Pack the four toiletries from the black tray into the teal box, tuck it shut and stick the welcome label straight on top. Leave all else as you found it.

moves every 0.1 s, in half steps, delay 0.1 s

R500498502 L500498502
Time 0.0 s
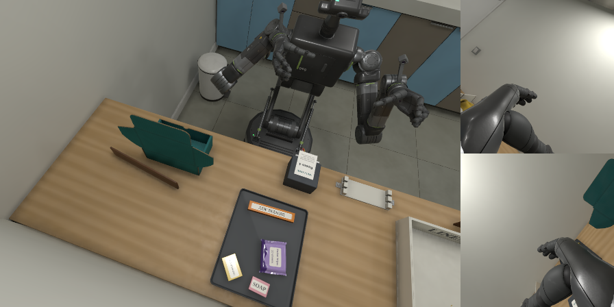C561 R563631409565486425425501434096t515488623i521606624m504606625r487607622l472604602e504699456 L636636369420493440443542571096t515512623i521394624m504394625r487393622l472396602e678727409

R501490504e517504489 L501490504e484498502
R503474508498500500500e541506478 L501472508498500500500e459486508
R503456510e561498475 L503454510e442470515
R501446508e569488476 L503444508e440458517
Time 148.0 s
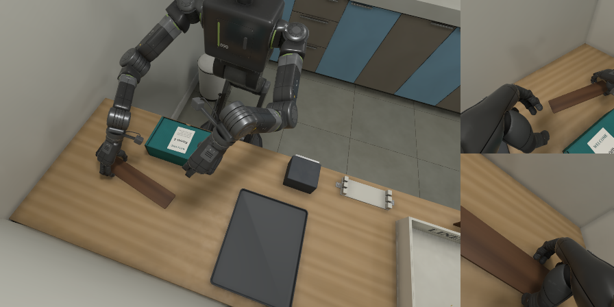C561 R398726358496600500447498415057t515510625i523582625m506582625r490542559l478541553e409682458 L481664335474590535551483584036t515479625i523427625m506428625r490460566l479461560e554663381

R504486501503500506500t500504500i500499500m500499500
R502488500t500498500i500503500m500503500r501497504l501497504
Rt500497500i500503500
hold
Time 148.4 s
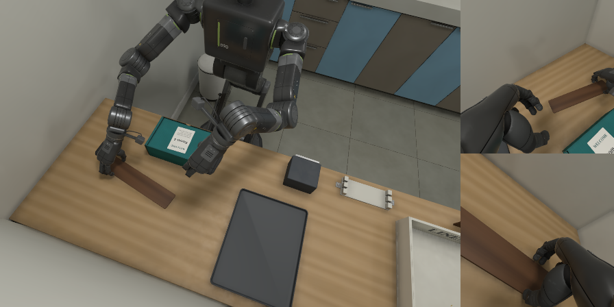C561 R398724357493600501448498415056t515512625i523583626m506583625r490540561l479539555e410681457 L481664335474590535551483584036t515479625i523427625m506428625r490460566l479461560e554663381

Rr500500502l500500502
Rt500498500i500501500m500501500
R500498502497500496500t500493500i500506500m500506500
R501498504496500488500t500493500i500507500m500507500r500501501l500501501
R499502504496500488500r500501501
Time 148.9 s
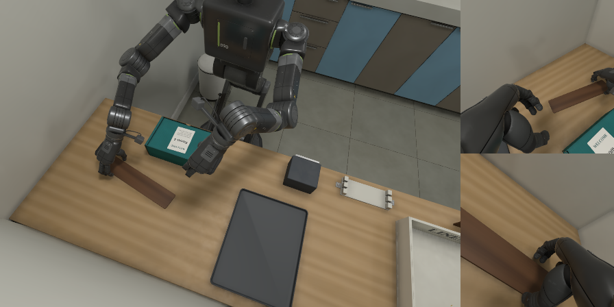C561 R398724357495600500448498415066t515506625i524587626m506587625r491539564l479538558e409681457 L481664335474590535551483584036t515479625i523427625m506428625r490460566l479461560e554663381

R499506504r500501501l500501501
R500510502r499500501
R502510502
R504508501
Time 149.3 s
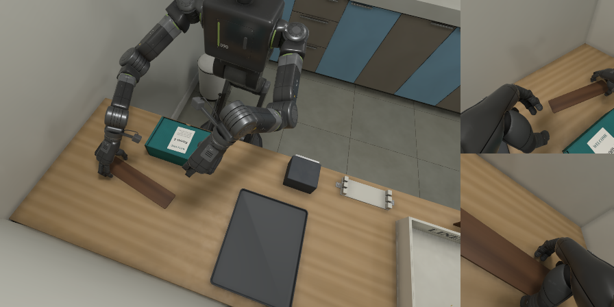C561 R398726358500600499447499415073t515503625i524591626m506591625r490540565l478539559e409682458 L481664336474590535551483584036t515479625i523427625m506428625r490460566l479461560e554663381

R502504502
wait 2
Rt500503500i500497500m500496500
Rt500504500i500496500m500495500
R502500502i500496500
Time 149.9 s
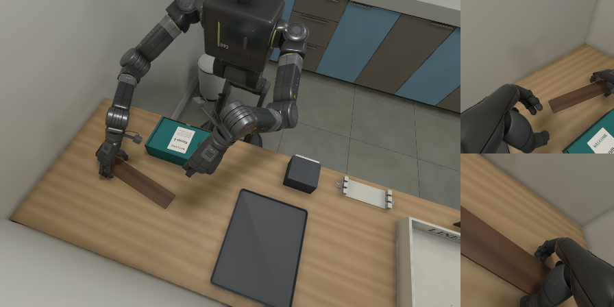C561 R398727358499600499447499415073t515503625i524591625m506591625r490540566l478539559e409682458 L481664336474590535551483584036t515479625i523427625m506428625r490460566l479461560e554663381

Rt500504500i500496500m500496500
Rt500504500
Rt500504500
Rt500502500
Rt500505500i500498500m500497500r500501498l501500498
Rr500500497
Rt500506500i500497500m500497500l501500497
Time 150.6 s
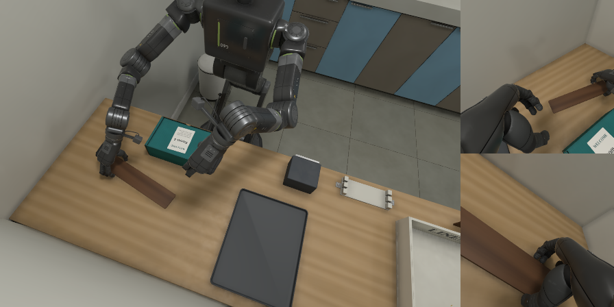C561 R398727358500600499447499415065t515506624i523585625m506585625r490540565l479539559e410682458 L481664336474590535551483584036t515479625i523427625m506428625r490460566l479461560e554663381

Rt500506500i500497500m500497500r500500497
Rl500500498
Rt500506500i500497500m500497500r500501498l500501498
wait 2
Rr500501498l500501499
hold
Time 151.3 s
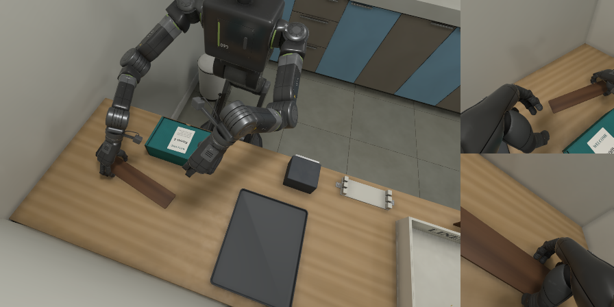C561 R398727358499600499447499415063t515506624i524585625m506585625r490541560l478541554e410682458 L481664336474590535551483584036t515479625i523427625m506428625r490460566l479461560e554663381

hold
R498500502
R495502505
R487502508
R480502513
R472502516500498500500
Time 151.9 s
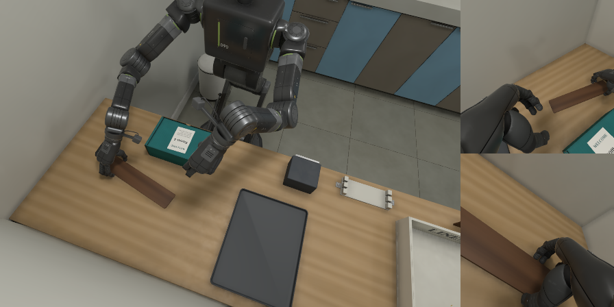C561 R396727358499600499448499415063t515506624i524584625m506584625r490541559l478541554e409682459 L481664335474590535551483584036t515479625i523427625m506428625r490460566l479461560e554663381

R468502519
R463502522
R457502523
R455502525
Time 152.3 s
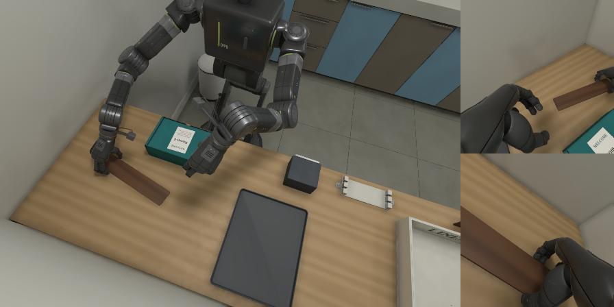C561 R391727361500600499448499414063t516506624i524584625m506584625r490541559l478541554e407682462 L481664336474590535551483584036t515479625i523427625m506428625r490460566l479461560e554663381

R455502525
R457502526
R458502528500502500500
R460502532500504500500
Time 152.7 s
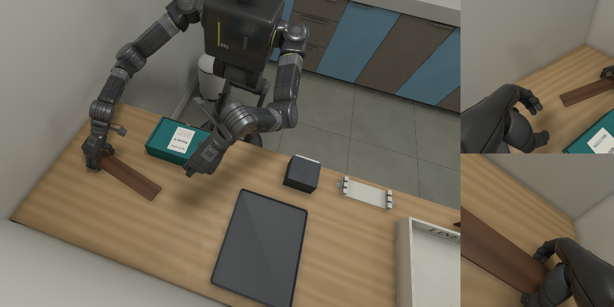C561 R382727365500600499448499414063t516506624i524584625m506584625r490541559l478541554e404681466 L481664336474590535551483584036t515479625i523427625m506428625r490460566l479461560e554663381

R465502537500506500500
R472502543500510502500
R476502546500512502500
R487502548500514500500e481498539
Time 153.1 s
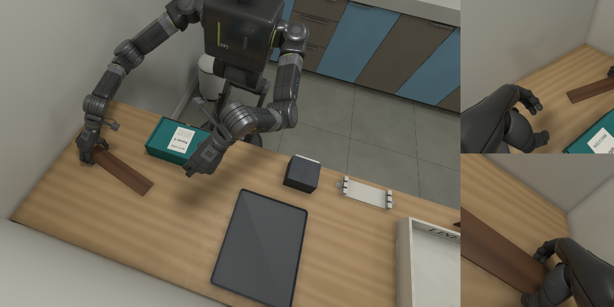C561 R375727372499600499445499417062t516507624i524584625m506584625r490541559l478541554e401681471 L481664336474590535551483584036t515479625i523427625m506428625r490460566l479461560e554663381

R493502552502516500500
R502502552502518500500
R507502549500520500500
R511502549500520500500
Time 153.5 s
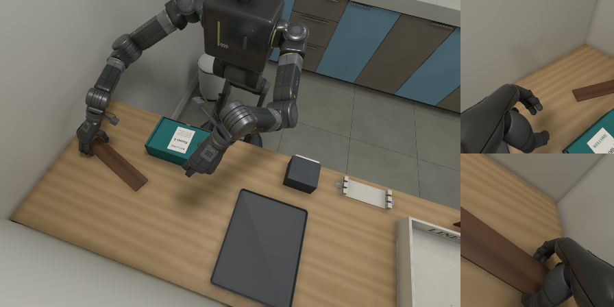C561 R373727382499600499436499423062t515507624i524585625m506585625r490541559l478541554e397681480 L481664336474590535551483584036t515479625i523427625m506428625r490460566l479461560e554663381

R515502548500520500500
R517502548502520500500
R519502548502520500500
R519502544500518500500
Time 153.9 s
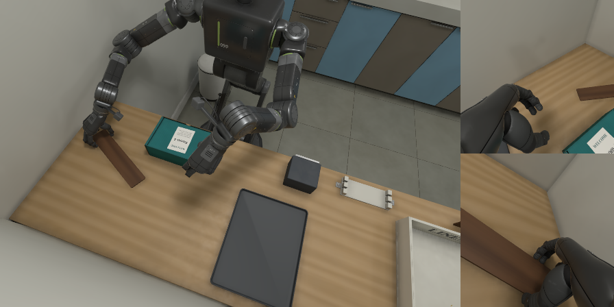C561 R375727391499600499426499433062t515507624i524585625m506585626r490541559l478541554e396682488 L481664336474590535551483584036t515479625i523427625m506428625r490460566l479461560e554663381

R516502538500516500500
R509502523
hold
R503502504
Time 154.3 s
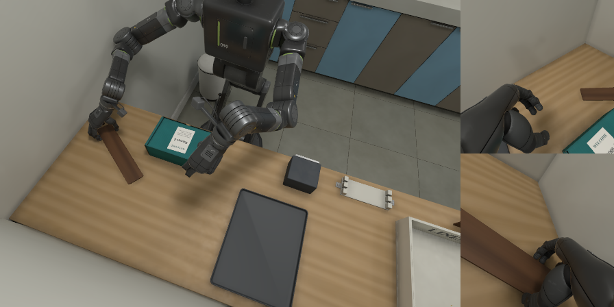C561 R378727398499600499419499441062t515507624i524585625m506585625r490541559l478541554e395683493 L481664336474590535551483584036t515479625i523427625m506428625r490460566l479461560e554663381

hold
hold
B499503496
B498511484
B496523468
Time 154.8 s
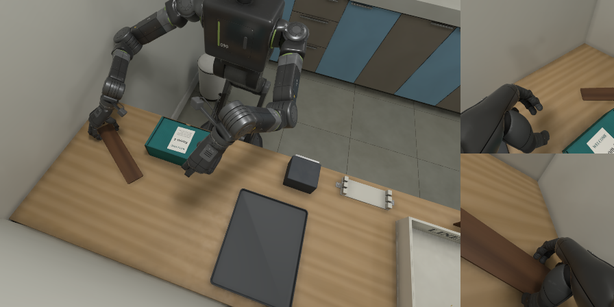C561 R378727401499600499418499443062t515507624i524585625m507585625r490541559l478541554e397683495 L479664336475590535553483583036t515479625i523427625m506428625r490460566l479461560e554663380

B494535453
B493543442
B492548435
B492550432
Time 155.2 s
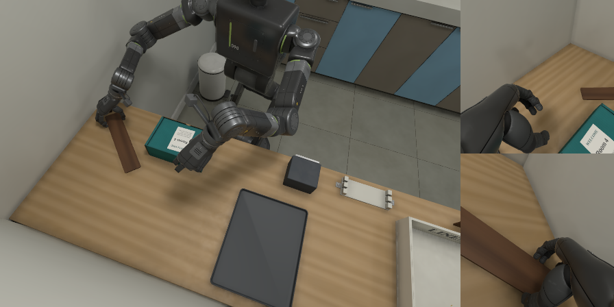C561 R383727421499600499410499457062t515507624i524585625m506585625r490541559l478541554e417683510 L473664340481590539566483573036t515479625i523427625m506428625r490460566l479461560e553663371

B493548435
B494542443
B495534455
B496523468
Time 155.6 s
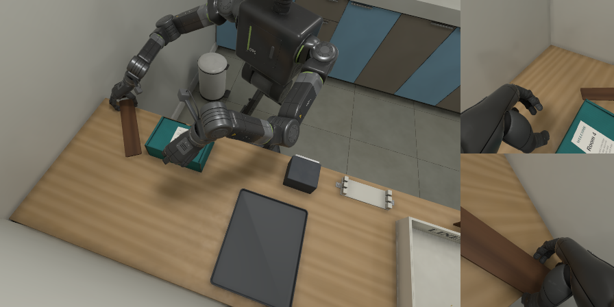C561 R391727438499600500404499472062t515507624i524585625m506585625r490541559l478541554e436683521 L467664344487590541577483562036t515479625i523427625m506428625r490460566l479461560e550663364

B498510485
hold
hold
hold
